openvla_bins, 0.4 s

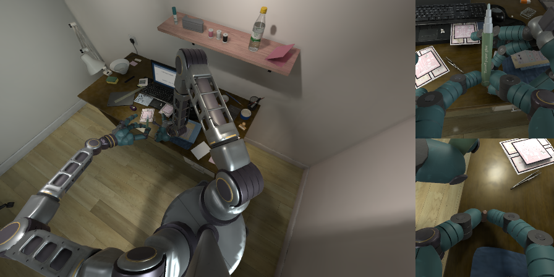R -397 -49 1239, -63 2 78, 37 -87 32, 7, tips 0 -20 231, 37 147 220, 0 15 234, -37 147 221. L -457 -76 1130, 53 -36 77, 80 51 -32, 9, tips 0 22 231, 37 -124 232, 0 -15 234, -37 -124 232. Camera 1115, 0 -46 -89

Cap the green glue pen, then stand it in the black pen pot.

128 122 117 128 128 128 0 128 145 119 128 121 132 128 103 114 128 120 133 128 128 128 128 128 128 0 128 128 128 128 128 128 128 128 128 128 128 128
